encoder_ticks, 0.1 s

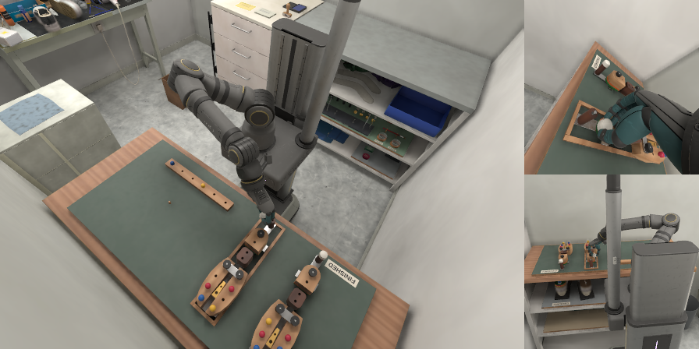R joints 54 63 103 132 -71 45 15, 341 234 99, 1 0 -100, 37 93 0, 17, tips 13 23 104, 18 53 105, 4 52 105. Torso joints 523. Base. Camera 630 386 773, -49 -30 -82, -59 80 7
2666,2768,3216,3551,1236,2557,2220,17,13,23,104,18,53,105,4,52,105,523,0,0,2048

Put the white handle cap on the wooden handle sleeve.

2600,2781,3201,3529,1253,2559,2171,2,13,34,101,17,47,103,4,48,104,523,0,0,2048
